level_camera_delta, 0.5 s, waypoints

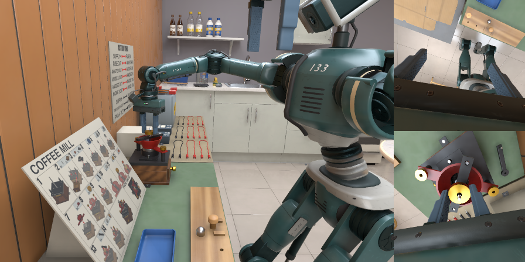R -173 273 988, 0 100 0, -96 0 28, 36. L 112 -25 451, 0 100 0, -16 0 99, 110. Base. Camera 1224, 1 26 96, 100 -3 0

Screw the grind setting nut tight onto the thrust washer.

R500502500499500499464 L500500500500500500500 B499500500
